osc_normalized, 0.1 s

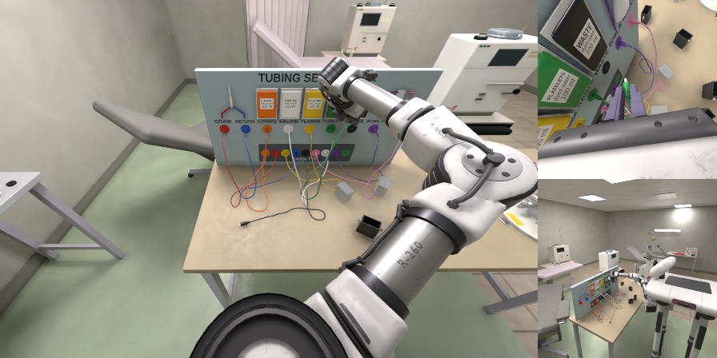R 863 -288 295, 37 -55 -75, -83 -56 1, 11. Base. Head 0 45. Camera 251 0 626, 71 0 -71, 0 -100 0

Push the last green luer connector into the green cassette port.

[0.033, -0.108, -0.116, 0.002, -0.002, 0.048, 1.00, 0.000, 0.000, 0.000, 0.000, 0.000]
